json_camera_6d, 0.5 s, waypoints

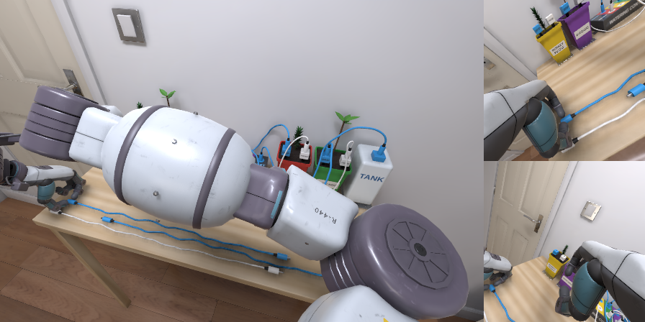R -311 -25 543, -20 55 82, -10 -84 54, 13, tips 24 34 133, 26 82 135, 9 55 93. L -548 130 717, -5 81 58, -27 55 -79, 3, tips 25 -41 133, 27 -75 136, 8 -54 93. Base. Camera 578, 2 -76 -65
{"right": {"position": [-0.311, -0.025, 0.543], "rotation": [-0.976, -0.027, -0.216, -0.096, -0.838, 0.537], "gripper": 0.013, "thumb": [0.024, 0.034, 0.133], "index": [0.026, 0.082, 0.135], "middle": [0.009, 0.055, 0.093]}, "left": {"position": [-0.548, 0.130, 0.717], "rotation": [0.961, 0.194, -0.198, -0.274, 0.546, -0.792], "gripper": 0.003, "thumb": [0.025, -0.041, 0.133], "index": [0.027, -0.075, 0.136], "middle": [0.008, -0.054, 0.093]}, "base": [0.000, 0.000, 0.000]}

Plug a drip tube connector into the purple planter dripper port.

{"right": {"position": [-0.358, -0.027, 0.551], "rotation": [-0.945, -0.181, -0.271, -0.006, -0.822, 0.569], "gripper": 0.014, "thumb": [0.024, 0.034, 0.133], "index": [0.025, 0.082, 0.135], "middle": [0.009, 0.055, 0.093]}, "left": {"position": [-0.548, 0.130, 0.718], "rotation": [0.961, 0.194, -0.199, -0.274, 0.547, -0.791], "gripper": 0.000, "thumb": [0.024, -0.044, 0.132], "index": [0.027, -0.068, 0.134], "middle": [0.008, -0.054, 0.092]}, "base": [0.000, 0.000, 0.000]}
